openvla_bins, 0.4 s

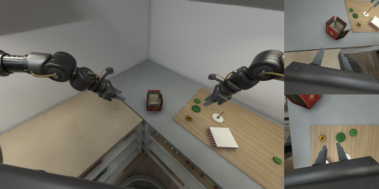R 362 42 605, -22 52 83, 55 -64 54, 30. L -113 4 581, 57 30 77, 47 64 -60, 45. Base. Camera 1424, 0 -69 -73

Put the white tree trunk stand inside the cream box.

207 145 125 128 149 167 78 128 128 128 128 128 128 105 128 128 128
